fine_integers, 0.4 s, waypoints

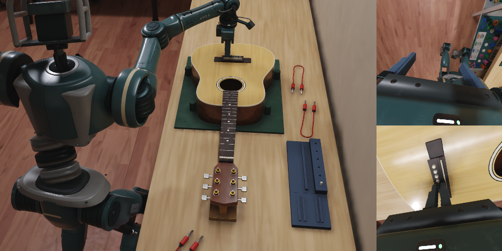R 556 -397 124, 0 0 -100, -98 -17 0, 8. L 308 281 344, 0 0 -100, 0 -100 0, 110. Base. Camera -1027 -720 1119, 73 23 -65, 28 -96 -2
55563,-39671,12435,24054,-20176,-2,792,30797,28067,34397,-31412,-5,3,11000,0,0,0

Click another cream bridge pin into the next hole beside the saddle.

55567,-39663,12951,24023,-20163,-22,2195,30765,28092,34386,-31416,-11,-3,11000,4,-16,4
